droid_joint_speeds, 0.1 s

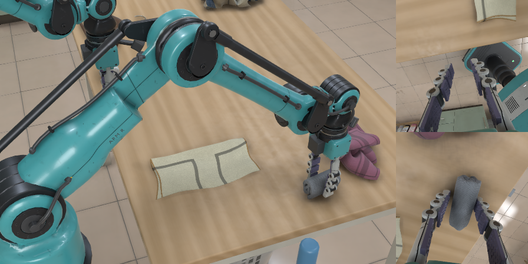R joints 37 57 130 0 90 -1, 550 -563 32, 0 0 -100, -58 -82 0, 46. L joints -29 21 128 0 90 -15, 455 -55 180, 0 0 -100, -70 -72 0, 34. Torso joints 181. Camera -363 -686 937, 68 33 -65, 43 -90 -1

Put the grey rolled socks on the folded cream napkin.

[-0.03, -0.24, -0.14, 0.00, -0.01, 0.03, 0.65, 0.01, -0.02, 0.00, 0.00, -0.01, -0.01, 0.70, 0.000]
